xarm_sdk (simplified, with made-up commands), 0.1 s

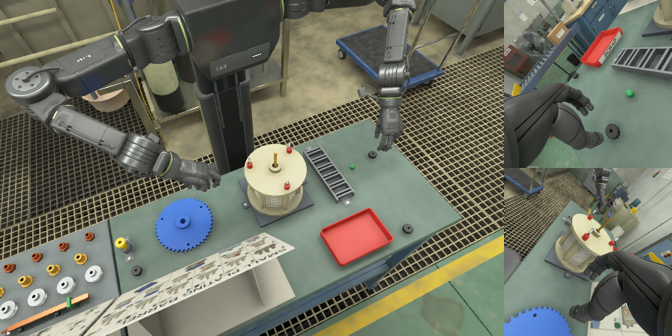R 397 -253 165, 0 1 -100, 32 95 1, 53, tips 13 7 104, 20 72 105, 5 72 105, -8 34 55, -18 33 50. L 463 308 82, 0 0 -100, -92 39 0, 37, tips 12 -15 105, 20 -64 105, 6 -64 106, -9 -34 55, -18 -33 50. Base. Camera 837 -281 824, -53 21 -82, 44 90 -6
right.set_servo_cartesian([397.2, -253.1, 165.0, 179.6, -0.3, 161.5])
right.set_gripper_position(556)
right.move_thumb(12.9, 6.6, 104.4)
right.move_index(20.3, 71.6, 104.9)
right.move_middle(5.2, 72.3, 105.2)
right.move_ring(-8.2, 34.1, 55.1)
right.move_little(-17.9, 32.9, 50.1)
left.set_servo_cartesian([463.1, 308.4, 82.2, -179.9, 0.0, -113.0])
left.set_gripper_position(385)
left.move_thumb(12.2, -14.9, 104.8)
left.move_index(20.1, -63.9, 105.3)
left.move_middle(5.7, -64.1, 105.7)
left.move_ring(-8.6, -34.1, 55.4)
left.move_little(-18.2, -32.8, 50.3)
base.move(0.0, 0.0, 0.0)

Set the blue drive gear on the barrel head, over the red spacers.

right.set_servo_cartesian([398.4, -312.3, 120.5, 179.9, 0.0, 159.0])
right.move_thumb(13.0, 7.0, 104.3)
right.move_index(20.3, 71.7, 104.9)
right.move_middle(5.2, 71.7, 105.2)
right.move_ring(-8.3, 34.0, 54.7)
right.move_little(-17.7, 33.0, 50.1)
left.set_servo_cartesian([463.1, 308.7, 82.1, -179.9, 0.1, -112.9])
left.set_gripper_position(387)
left.move_thumb(12.2, -14.7, 104.8)
left.move_index(20.1, -64.0, 105.2)
left.move_ring(-8.6, -34.1, 55.5)
left.move_little(-17.9, -32.8, 50.3)
base.move(0.1, 0.2, 0.0)
